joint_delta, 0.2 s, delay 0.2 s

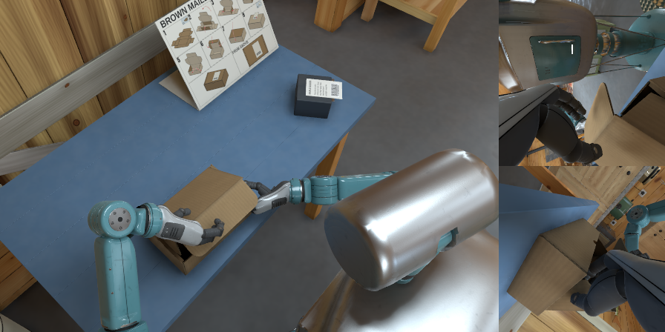R joints 20 43 -43 125 -2 -14 -48, 499 -90 920, 99 13 -6, -13 99 0, 0, tips 16 39 123, 24 51 124, 4 53 124. L joints 63 26 -34 94 108 -100 -121, 463 65 1002, 24 -70 -67, 96 27 7, 56, tips 15 -11 124, 21 -82 125, 4 -82 126. Torso joints 259. Base. Camera 119 324 1823, 36 -44 -82, -74 -67 3

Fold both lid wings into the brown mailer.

R503501498498502499500500t502516494i496486493m500498499 L475507509493503520512499t500500500i500500500 B500500500
